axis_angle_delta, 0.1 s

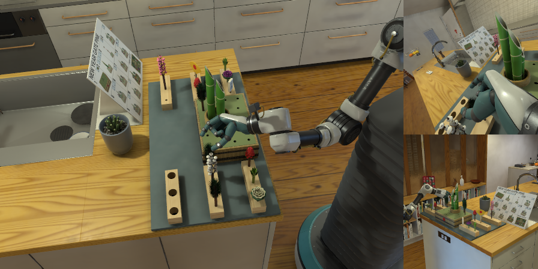R 626 -323 202, 87 -4 -50, -4 -100 0, 35, tips 15 13 124, 15 81 125, 7 44 74, -10 40 66, -22 40 59. Base. Camera 994 332 1054, -31 -60 -74, -85 52 -6

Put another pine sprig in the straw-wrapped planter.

position: 0.0 0.1 -1.5; gripper: 3.5; thumb: 0.0 0.0 0.0; index: 0.0 0.0 0.0; middle: 0.0 0.0 0.0; ring: 0.0 0.0 0.0; little: 0.0 0.0 0.0
base: 0.0 0.0 0.0
